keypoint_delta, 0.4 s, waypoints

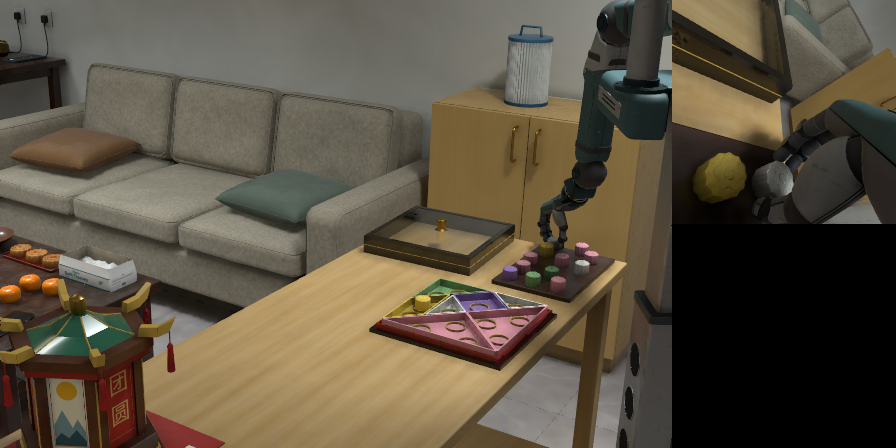R 555 798 2176, 9 99 4, -40 0 92, 39, tips 15 20 125, 21 73 125, 4 74 125. Base. Camera 834, 0 33 94, 100 -1 0

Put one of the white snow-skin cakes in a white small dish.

R499500500496500509504500491t501507500i501497501m500497501 B500500500
